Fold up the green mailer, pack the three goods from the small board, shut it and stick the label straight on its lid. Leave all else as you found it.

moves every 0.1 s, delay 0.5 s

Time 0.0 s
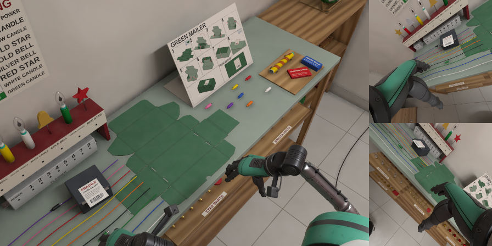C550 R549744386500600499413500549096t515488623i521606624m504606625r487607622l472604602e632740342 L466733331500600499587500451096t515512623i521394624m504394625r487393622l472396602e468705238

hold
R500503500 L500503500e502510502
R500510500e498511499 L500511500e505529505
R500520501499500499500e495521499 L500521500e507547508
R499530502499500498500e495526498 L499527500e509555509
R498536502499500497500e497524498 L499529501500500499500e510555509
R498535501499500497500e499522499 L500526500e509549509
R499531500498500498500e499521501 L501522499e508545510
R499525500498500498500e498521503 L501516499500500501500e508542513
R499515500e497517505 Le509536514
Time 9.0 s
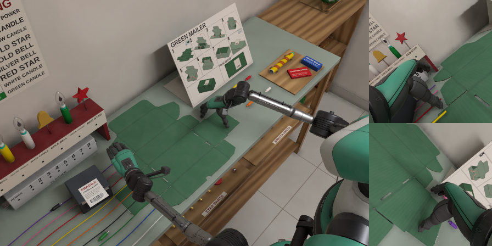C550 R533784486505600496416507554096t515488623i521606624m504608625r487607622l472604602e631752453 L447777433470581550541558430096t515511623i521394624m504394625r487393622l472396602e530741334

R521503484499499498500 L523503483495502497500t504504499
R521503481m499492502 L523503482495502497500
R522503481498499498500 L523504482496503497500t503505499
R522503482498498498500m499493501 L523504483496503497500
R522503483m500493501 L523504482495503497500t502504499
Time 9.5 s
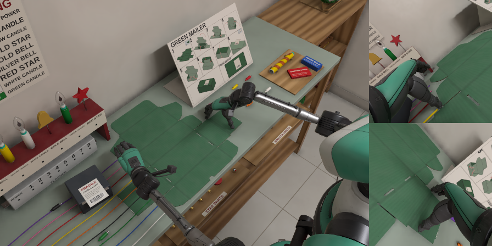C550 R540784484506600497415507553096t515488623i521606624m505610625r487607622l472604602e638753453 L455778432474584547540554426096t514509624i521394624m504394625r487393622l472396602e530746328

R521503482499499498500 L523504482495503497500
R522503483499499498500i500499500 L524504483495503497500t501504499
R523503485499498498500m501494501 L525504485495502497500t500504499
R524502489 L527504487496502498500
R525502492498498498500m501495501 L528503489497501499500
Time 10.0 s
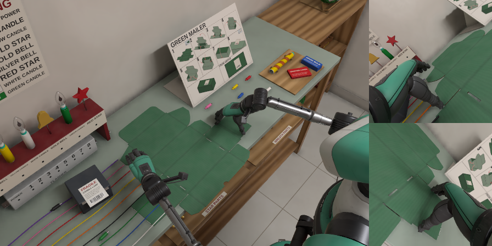C550 R549784476506600497415507552096t515488623i521606624m503607625r487607622l472604602e648753453 L466779424479588542539547420096t516512623i521394624m504394625r487393622l472396602e532752317

R526503495498498498500m500496501 L529502492498500499500
R527503498499498498500 L529502496499499499500t502502499
R527502503m500497501 L528502501
R527502508499499498500 L528502506
R526502512499499498500 L527501511500499500500t504500500
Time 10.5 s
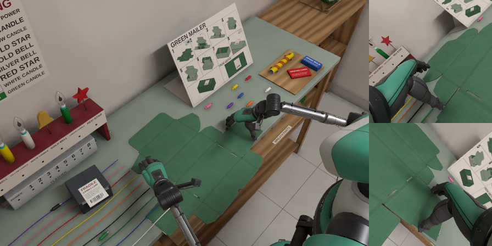C550 R560784469506600497414506550096t515488623i521605624m504605625r487607622l472604602e660752451 L479780416484592536537539416096t514513623i521394624m504394625r487393622l472396602e534757308

R525502515m499498501 L525501515
R524502517e517491495 L524501518t504498501
R522502517i500501500m498499500e514492495 L522501518t504497501
R515502511 L514501512t504497501
Rm498499500 Lt505496501
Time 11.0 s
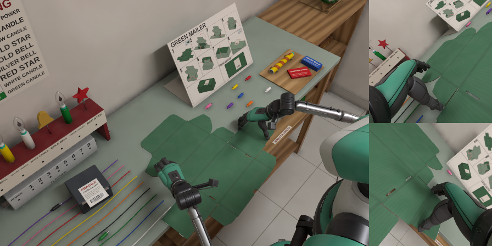C550 R573784471506600497412507548096t515488623i521605624m505605626r487607622l472604602e673747449 L492780416484593534538537415096t513515622i521394624m504394625r487393622l472396602e540762303

R501502501i500499500 Lt504496501
L500501501
Rm499500500 Lt503497501
L501501502501500500500
Lt501498500
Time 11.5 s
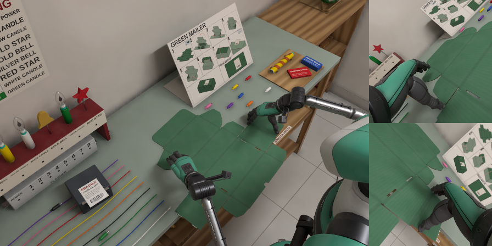C550 R582784477506600496412507547096t515488623i521607624m504605625r487607622l472604602e682743446 L502780423484593533538537415096t516512622i521394624m504394625r487393622l472396602e544764309

Rm499501501 L500501501
Ri501499500
Lt501497501
Lt502498501
Ri500501500m499502500 Lt500497501
hold
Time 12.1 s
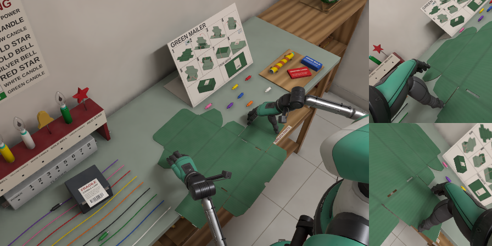C550 R582784477507600497412507548096t515488623i521606624m504605625r487607622l472604602e682743446 L502780423485593534538537415096t517510623i521394624m504394625r487393622l472396602e544765309

Lt499498500
Lt499498500
Rm500503499
hold
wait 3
Lt499498500
